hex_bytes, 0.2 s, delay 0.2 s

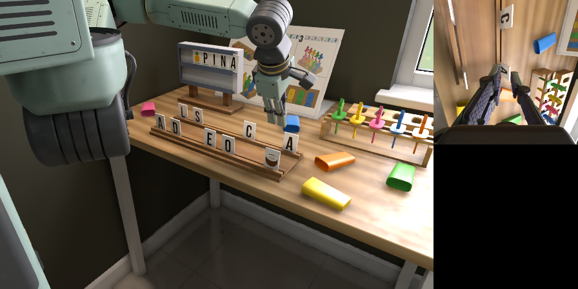R 145 296 685, 21 90 39, 52 -44 73, 17. Camera 426, -1 48 88, 100 2 0

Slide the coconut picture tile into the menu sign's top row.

73F6F583A9F38D9856DBB
